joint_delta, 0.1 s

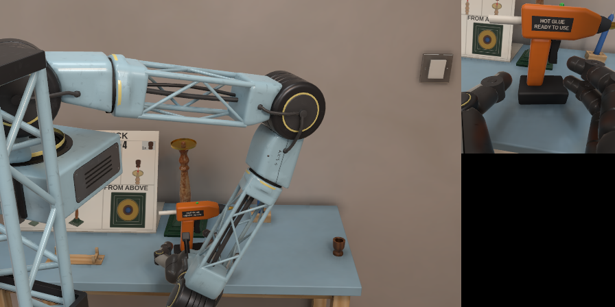R joints 49 95 -1 117 -73 -93 59, 489 -100 79, 90 42 -12, 42 -91 1, 76, tips 0 -51 176, 30 48 178, 0 48 178, -30 124 157. Torso joints 714. Camera -658 -628 878, 87 31 -39, 34 -94 0

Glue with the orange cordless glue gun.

R500500500500500500500498t500502500i500498500m500498500r500500501
